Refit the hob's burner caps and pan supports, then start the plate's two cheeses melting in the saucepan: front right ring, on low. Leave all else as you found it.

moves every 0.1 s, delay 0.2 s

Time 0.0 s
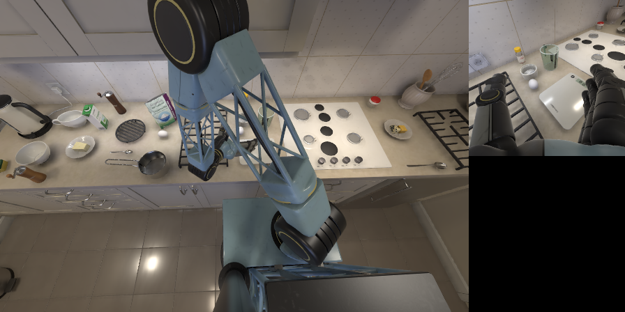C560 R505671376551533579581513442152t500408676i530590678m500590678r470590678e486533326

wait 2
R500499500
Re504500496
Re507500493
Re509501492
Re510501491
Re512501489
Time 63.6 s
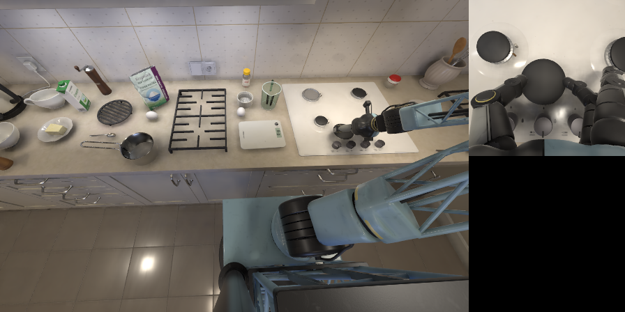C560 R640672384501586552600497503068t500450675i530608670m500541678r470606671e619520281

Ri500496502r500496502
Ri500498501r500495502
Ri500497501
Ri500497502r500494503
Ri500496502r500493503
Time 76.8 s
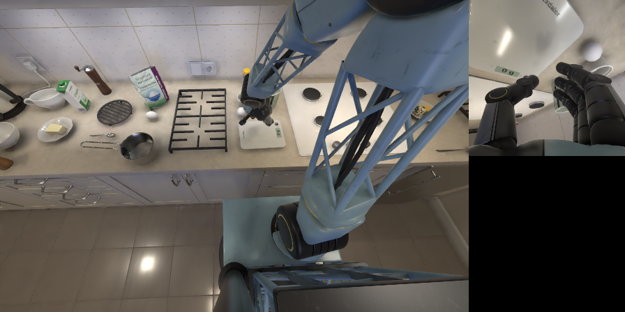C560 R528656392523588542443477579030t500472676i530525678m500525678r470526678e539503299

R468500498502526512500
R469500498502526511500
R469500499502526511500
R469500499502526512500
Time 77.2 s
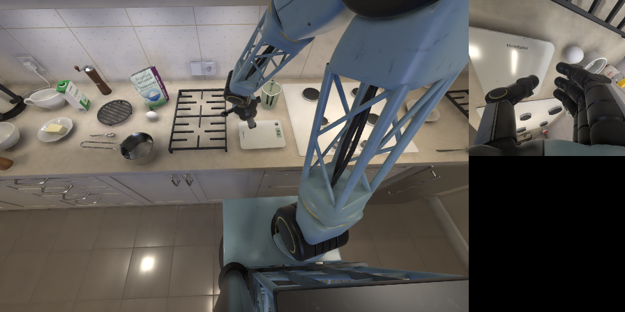C560 R514656391522590537480467592030t500472676i530525678m500525678r470526678e535504301

R468500499502526512500
R468499499502526511500
R469499498501526511500
R470500499500527510500
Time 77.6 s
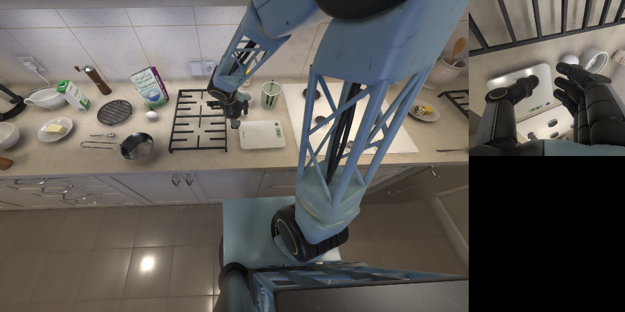C560 R502656391521592533516464592030t500472676i530525678m500525678r470526678e531505304

R470500500499527510500e491506513
R470500500499527509500e491507513
R471500500499527509500
R471500500499527509500
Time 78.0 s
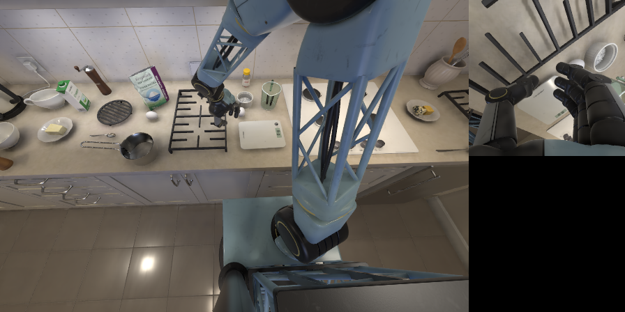C560 R490656390519595526555468578030t500472676i530525678m500525678r470526678e527507307

R470500501499527509500
R471500504499527509500
R469500510499526509500
R466500523500525509500
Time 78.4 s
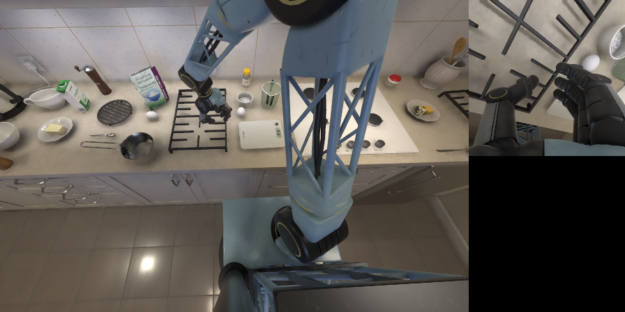C560 R477656390515597518584478550030t500472676i530525678m500525678r470526678e522510312

R465500536501522509500
R469500542501517508500
R476500539501512507500
R483500529501508505500
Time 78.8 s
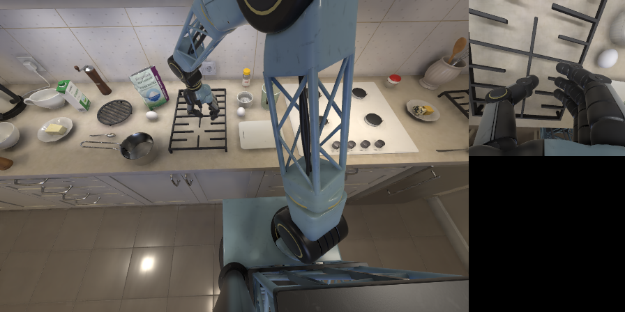C560 R463655398509599513598489517030t500472676i530525678m500525678r470526678e516515319

R489500519502505503500
R495499509
R499500502501501501500
hold
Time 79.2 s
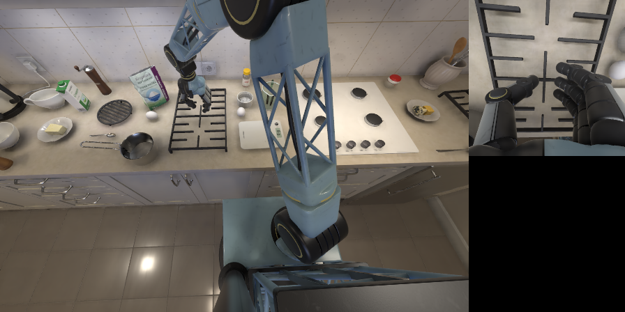C560 R455656411504599514600496503030t500472676i530525678m500525678r470526678e511521327

R501500500
Re504500502
hold
hold
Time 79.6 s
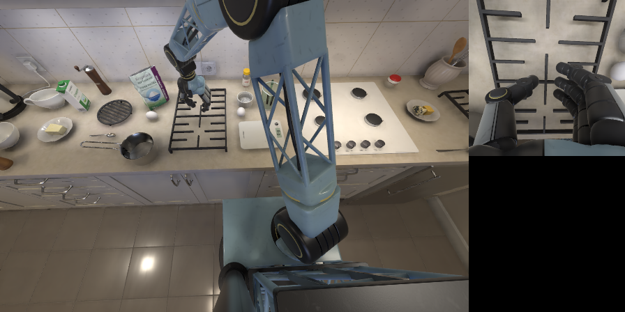C560 R455656411503599514600496502030t500472676i530525678m500525678r470526678e512521327

R499507497500499500500i500499500m500499500r500499500
R499515494t500501500
R500521494500499500500
R499521495
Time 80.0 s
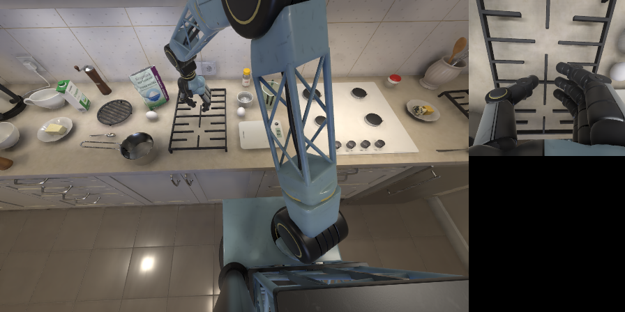C560 R455656411503599514600496503030t500472676i530525678m500525678r470526678e512521328

R500520497
R500519499
R501517500
R501513500
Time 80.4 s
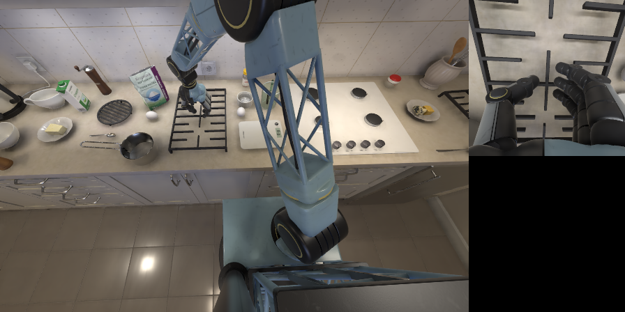C560 R455666409503599514600496504028t500473676i530524678m500524678r470525678e509524330

R501508499
hold
R500501498500499500500
hold
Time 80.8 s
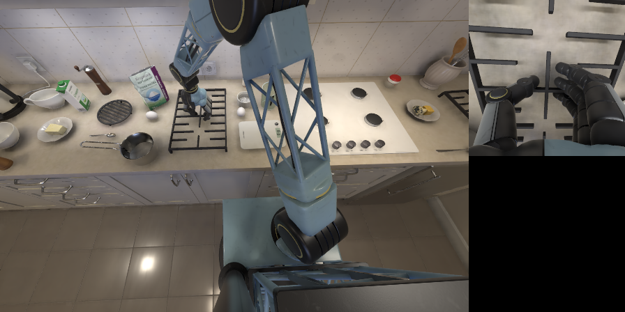C560 R455670409503599514600496503028t500473676i530524678m500524678r470525678e508525332

hold
Rt500501500i500498500m500498500r500498500
Rt500504500i500495500m500495500r500495500
Ri500495500m500495500
Rt500504500i500495500m500495500r500495500
Rt500505500i500495500m500495500r500495500
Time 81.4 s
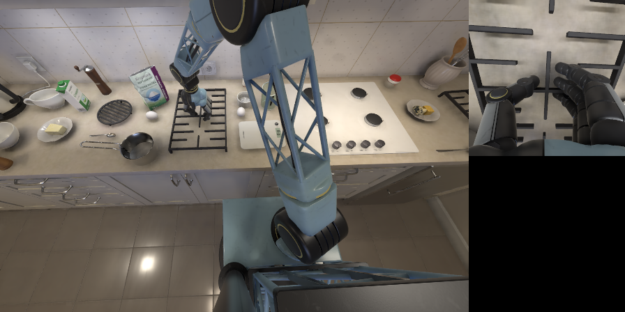C560 R455670409503599514600497504026t500474676i530523678m500523678r470523678e508525332

Ri500495500m500495500r500495500
Rt500505500i500495500m500495500r500495500
Rt500506500i500495500m500495500r500495500
Ri500499500m500494500r500495500
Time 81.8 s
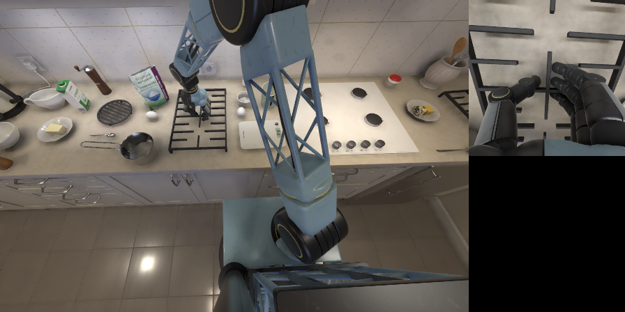C560 R454670409503599514600497504016t500477676i530516678m500516678r470516678e508525332

Rt500507499m500500499r500495500
Rt500507499r500495500
Rt500507499m500501499r500500499
Rt500507499
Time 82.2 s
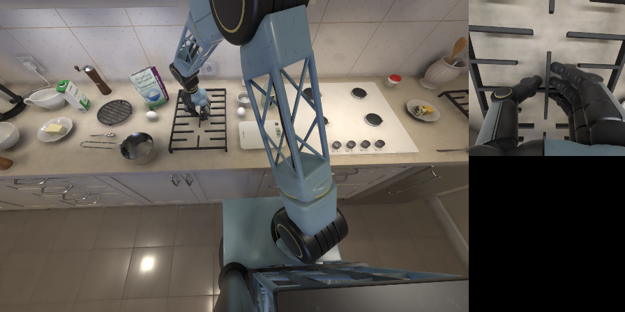C560 R455670409503599514600497504011t500479677i530515679m500514679r470512678e508525332

hold
Rt500506499
Rt500506500
Rt500506499
Rt500502499i500498499
Rt500512494i500493497m500494498r500494498
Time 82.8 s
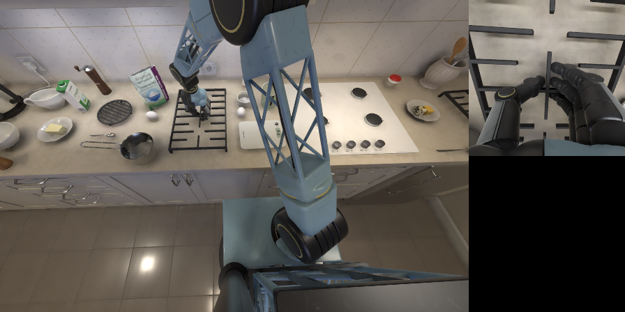C560 R454670409503599514600497504006t500486677i530515679m500515678r470513678e508525332

Rt500522488i500487495m500488495r500488495
Rt500529483i500484493m500484493r500484493
R501495499t500527485
R501488499499500500500r500486494
R500480500498501500500i500485494m500486494
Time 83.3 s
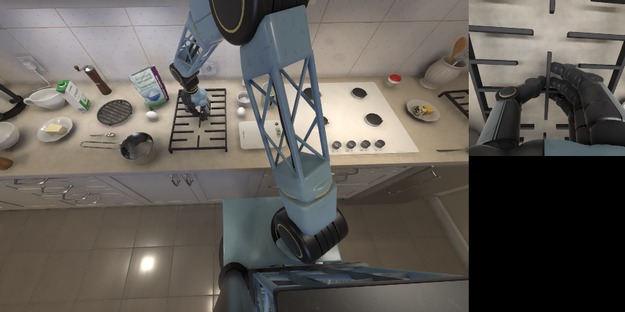C560 R455671409503599514600497504001t500489675i530513677m500513677r470511677e508525332

R500471500497502500500
R501460498r500484492
R503456494498501500500
R507460480
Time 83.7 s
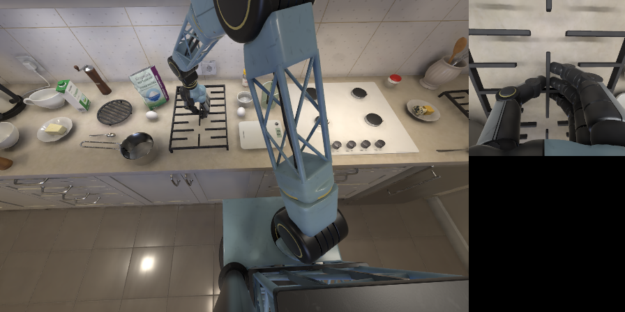C560 R455664409503599511600496502001t500489675i530512677m500513677r470513679e509524330

R513471465e518479473
R516477456
R519478455
R524478457
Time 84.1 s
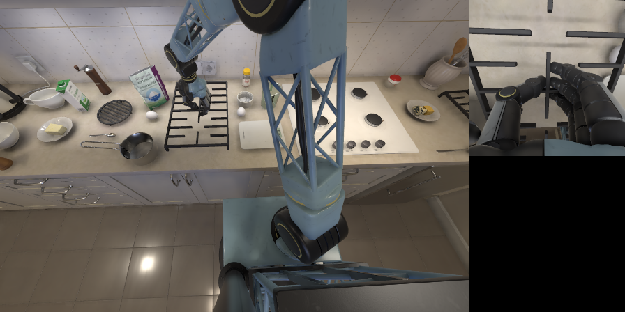C560 R458652399503599511600497501001t500489675i530512677m500513677r470512678e516516321

R529476461
R535474468
R539473474
R542474480
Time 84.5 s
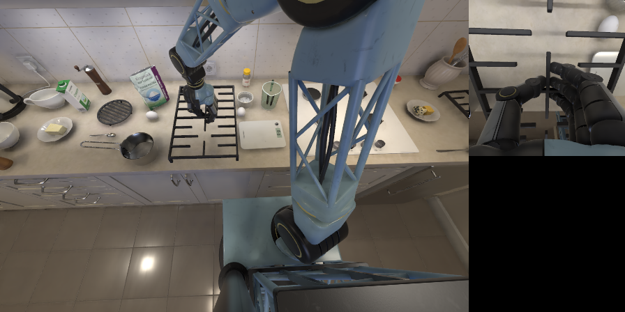C560 R470643381503599511600497501001t500489675i530512677m500513677r470512678e528505301

R545476485
R548479489
R550481493
R551483496499500499500
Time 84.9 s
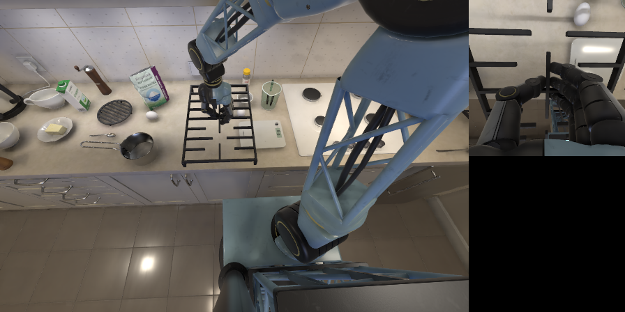C560 R488635375502599511600497501001t500489675i530512677m500513677r470512678e538500286

R551486498
R551489500t500525486i500487495r500483492
R551490501
R551491502
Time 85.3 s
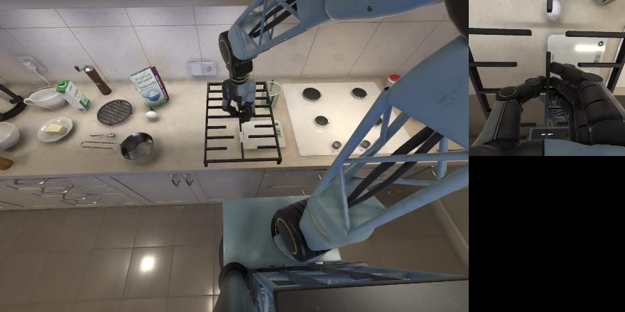C560 R509631374502599511600497501001t500489675i530512677m500513677r470512678e545499276

R551492503
R551494505
R551495505
R551495506
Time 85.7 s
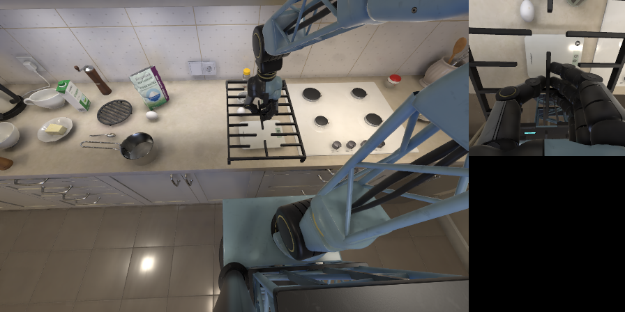C560 R530629375502599511600497501001t500489675i530512677m500513677r470512678e548498272

R551495508
R550496510
R550497512r500482491
R549496515
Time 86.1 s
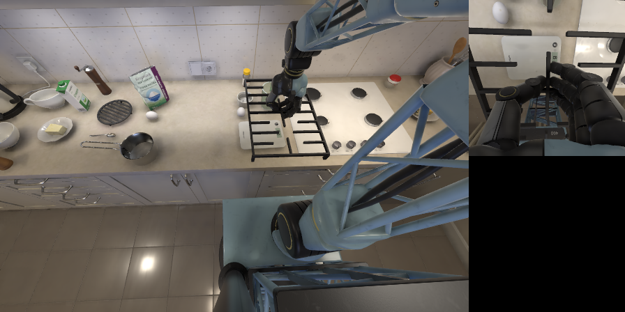C560 R549629378502599511600498501001t500489675i530512677m500513677r470512678e549498272

R548496518
R546496521
R545497523
R543498527
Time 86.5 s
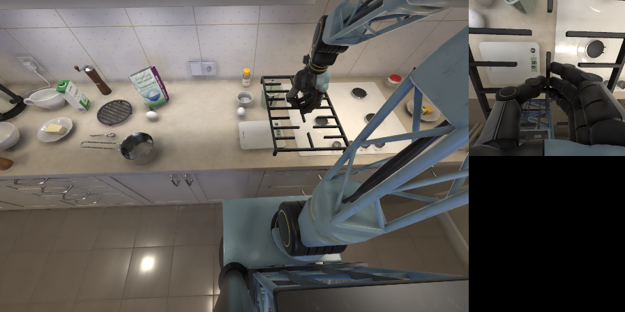C560 R569630385502599511600497501001t500489675i530512677m500513677r470512678e550499279

R541501529
R538505532
R535508533
R532512535
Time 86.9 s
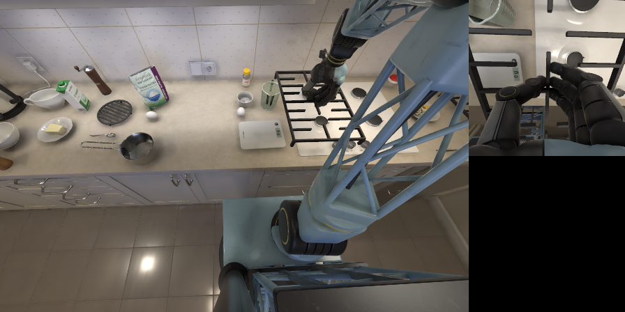C560 R586631396503599510600497502001t500489675i530512677m500513677r470512678e552501293

R529516536
R526519536
R524522535
R521523534t500524487r500481490
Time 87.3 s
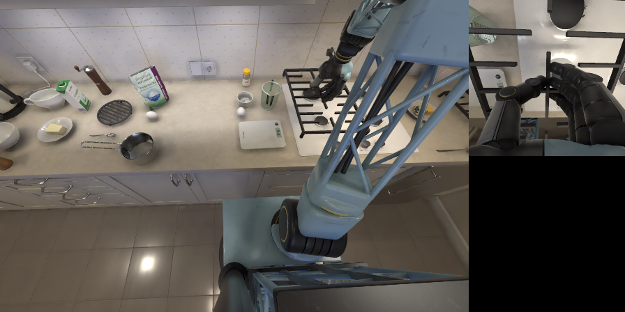C560 R601640413503599510600497501001t500489675i530512677m500513677r470512678e558509316

R519524532
R515522527
R512518520
R507513512
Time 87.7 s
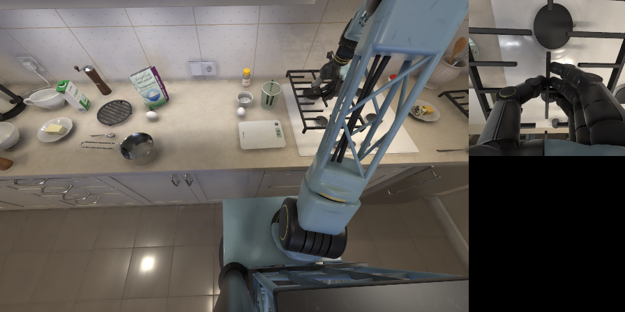C560 R609652426503599510600497502001t500488675i530512677m500513677r470512678e563519333

R502508505
R499502501
hold
hold
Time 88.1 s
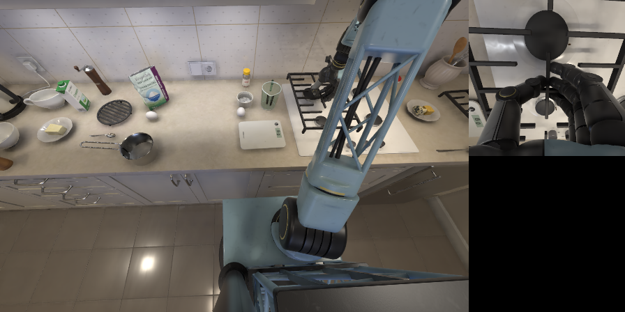C560 R611658429503599510600497502001t500488675i530512677m500513677r470512678e565523338

hold
R500495499499500500500
R499498498
R498505497
R497512497
R498516498
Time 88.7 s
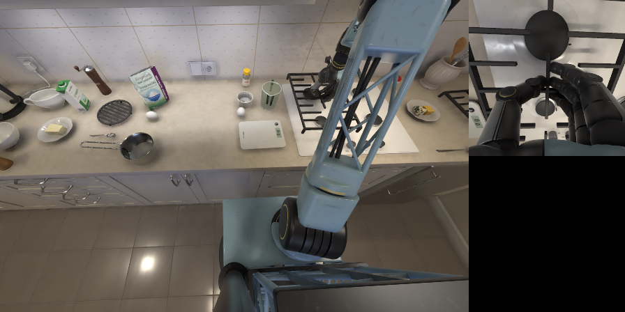C560 R611659429503599510600497501001t500488675i530512677m500513677r470512678e565523338

R499514499
R500508498
R500504498
R500502499
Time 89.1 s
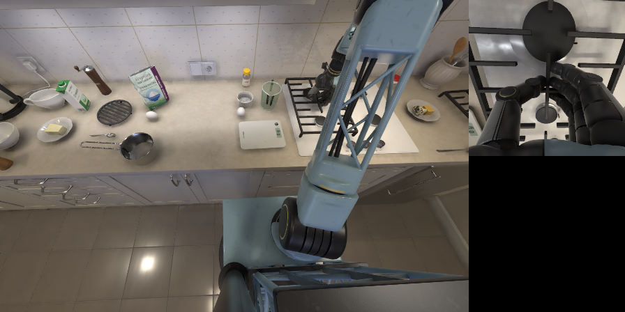C560 R610666429503599510600497502001t500488675i530512677m500513677r470512678e565525341

R500500499
hold
R499498500499499500500
hold
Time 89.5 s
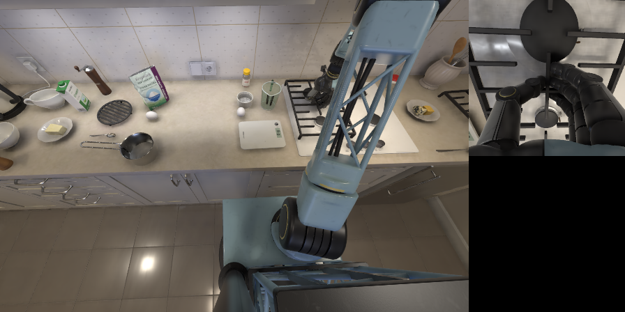C560 R610669429503599511600497501001t500488675i530512677m500513677r470512678e566526342

hold
hold
R500503500500500500500t500512495i500494498m500493497r500490495
Rt500499500i500499500m500499500r500499500
Ri500501500m500501500r500501500
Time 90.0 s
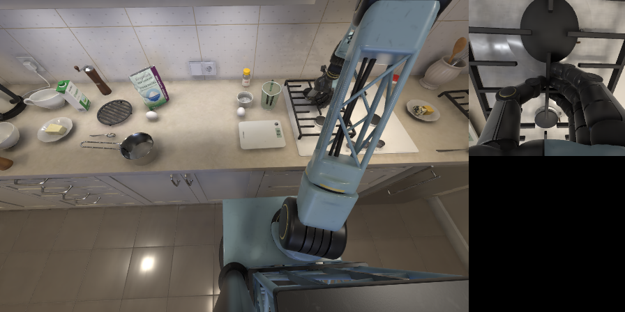C560 R610669429503599511600496502001t500488675i530512677m500513677r470511677e566526342

Ri500501500m500501500r500501500
Rt500500499m500501500r500501500
Rt500499500i500502501m500502500r500501500
Rt500495500i500506501m500505500r500505500
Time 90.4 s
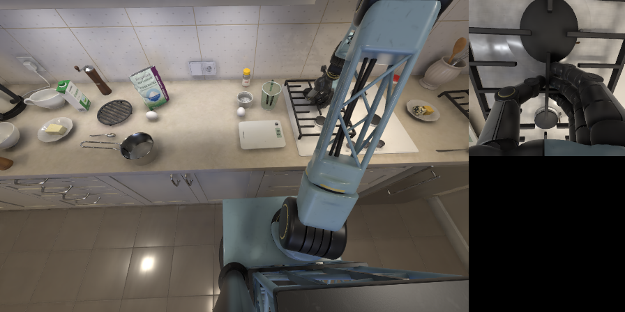C560 R610669429503599512600496502005t500486675i530513677m500514677r470513678e566526342

Rt500489500i500512501m500511500r500509500
Rt500484500i500517501m500512500r500511500
Rt500484500i500518501m500508501
Ri500508501
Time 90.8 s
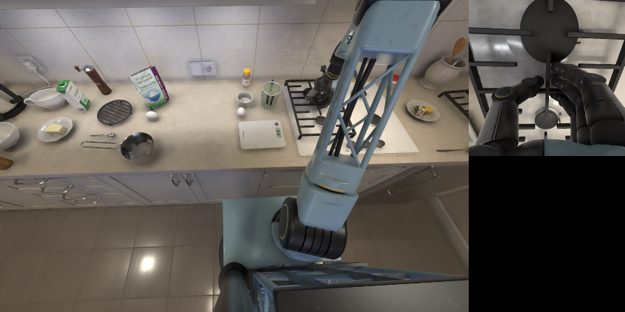C560 R610669429503599512600496502018t500480675i530518677m500521677r470519678e566526342

Rt500493500i500499500
R500494499t500501500m500499500
R500485499t500502500i500499500r500499500
R500474499t500510498i500497499m500495499r500495499
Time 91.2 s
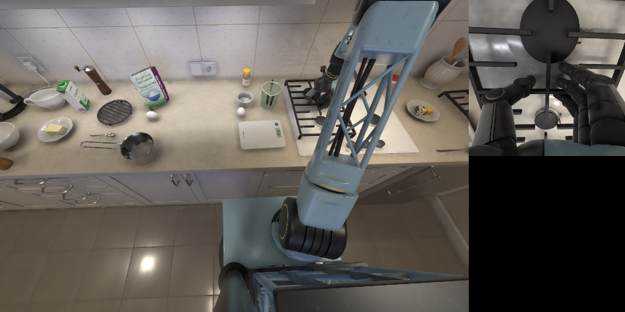C560 R610669429503599511600496502036t500467675i530529678m500527678r470525678e566526343

R501468500t500513496i500495498m500492498r500493498
R507468498501501499500t500514496i500493498m500492498r500493498
R516471493504504499500t500498502i500500501m500503501r500504501
R524478488510508497500
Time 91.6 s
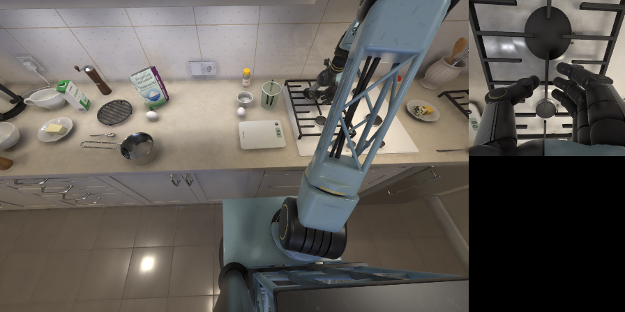C560 R611659429504599512600496502021t500477673i530525677m500521677r470520677e565523338

R528484486516513495500
R528489485520516494500
R527490485521517494500m500501500
R527492486520515494500
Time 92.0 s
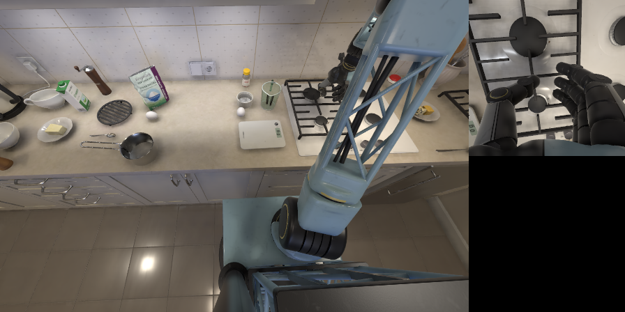C560 R622650424513595530598492484028t500473676i530525678m500525678r470525678e565514325

R523493488517513495500t500499500
R521494490514511496500
R519495491513510496500
R519496491510508496500
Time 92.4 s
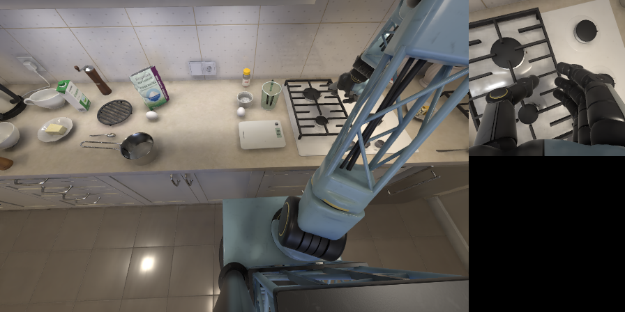C560 R631647420525585547593492465029t500473676i530526678m500525678r470525678e566510317

R518496491508506497500
R516496492507504498500
R517496492507505498500
R517496492507505498500
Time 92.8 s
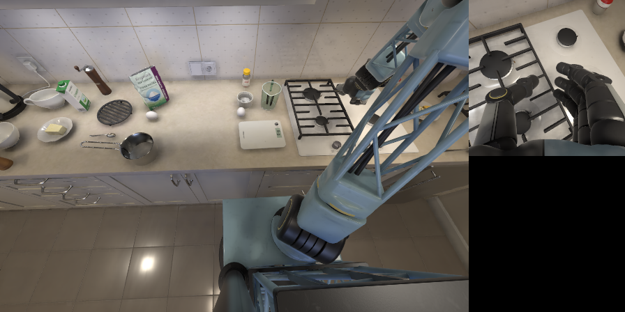C560 R640645416535576555588493454030t500472676i530526678m500525678r470525678e575509308

R517496493507504498500e517500488
R525495489508504498500e517501488
R532494487508504498500e518502488
R537494484509505497500e518502489
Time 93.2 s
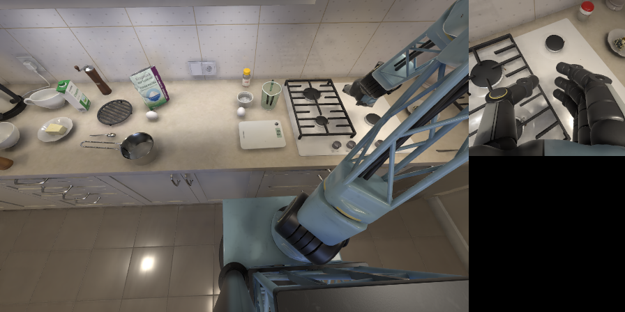C560 R647643413540570559586495448030t500472676i530526678m500525678r470525678e581509305

R543493482508504497500e518503490
R547493480507502498500e519503491
R549493479505500498500e519504491
R545495481503499499500e521505488
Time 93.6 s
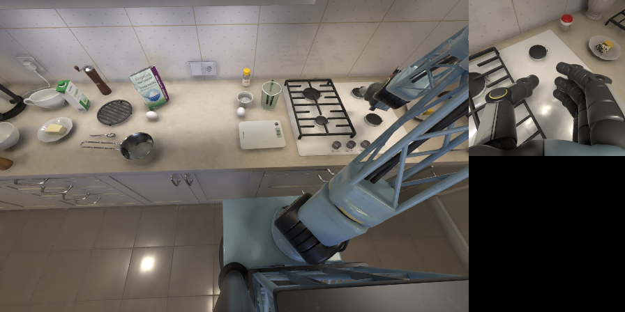C560 R663640407546562564582498443030t500472676i530526678m500525678r470525678e588509300

R535496485502499499500
R526496489
R515498493501499499500
hold
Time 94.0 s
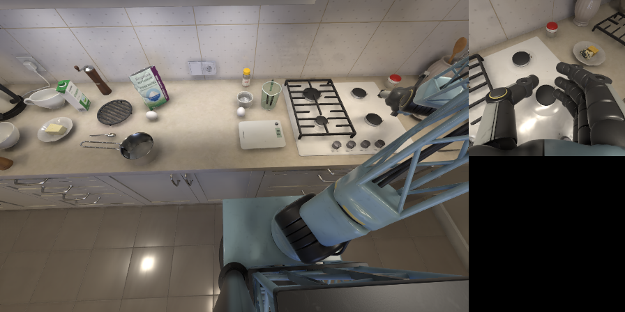C560 R681638399546558567583500444030t500472676i530526678m500525678r470525678e597512295

R502500500
hold
hold
B500500499
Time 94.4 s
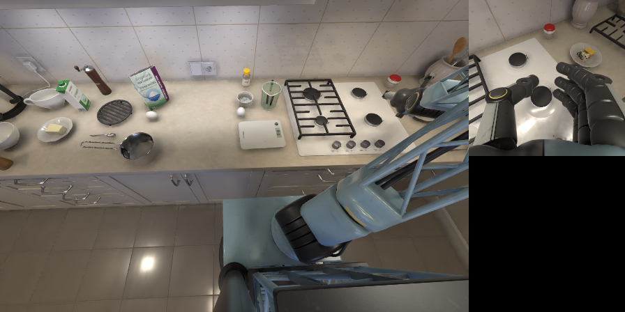C560 R683638399546558568583499444030t500472676i530526678m500525678r470525678e599512293

B499500495
B499500488
B498500481
B498500475
R500500499 B497500469
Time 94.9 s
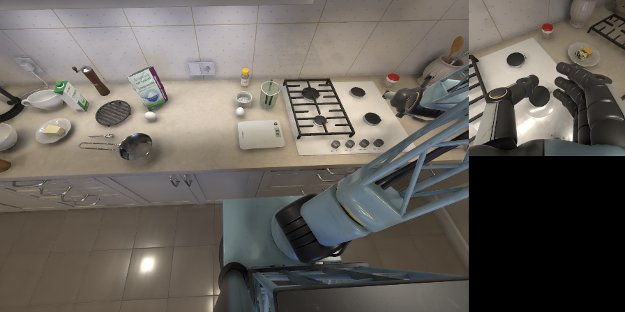C560 R683638399546558568583499444030t500472676i530526678m500525678r470525678e599512294

B496500463
B495500457
R501499499 B495500452
B494500446
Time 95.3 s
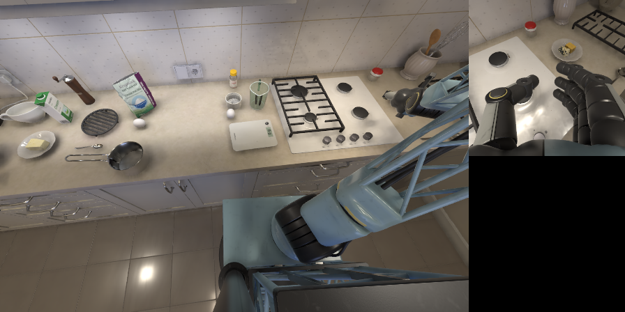C560 R683638398546558568583499444030t500472676i530526678m500525678r470525678e599512293

B494500441
B493500437
R500500499 B493500433
B492500429
